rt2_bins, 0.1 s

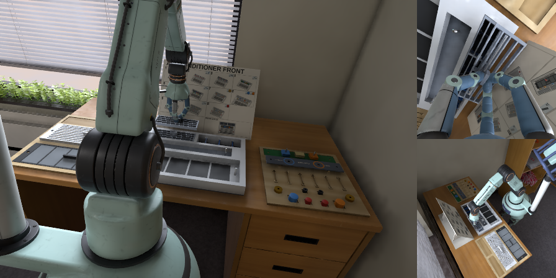R 467 23 104, -1 1 -100, 100 1 -1, 3, tips 0 -13 146, 7 5 144, -5 5 144. Base. Camera -364 -177 562, 84 7 -54, 13 -99 7

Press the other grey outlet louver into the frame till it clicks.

0 125 106 128 127 129 128 242 128 128 128 128 128 128 128 128 128 128 128 128
